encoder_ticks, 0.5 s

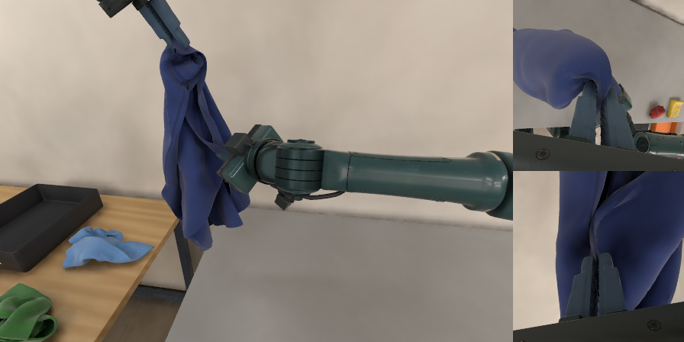R joints 99 16 -94 99 -152 39 42, 552 143 629, 69 68 -26, -68 48 -55, 4. L joints 126 36 -83 60 115 -97 37, 542 205 824, 34 -42 -84, -4 -90 43, 6. Torso joints 501. Base. Head 9 29. Camera 120 14 831, 87 13 -48, 15 -99 0
3170,2226,978,3174,318,2495,2522,4,3484,2454,1102,2727,3354,942,2473,6,501,0,0,2048,2146,2373

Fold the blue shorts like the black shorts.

3430,2272,831,3139,835,2341,2146,6,3468,2497,1108,2773,3355,969,2467,5,501,0,0,2048,2146,2374
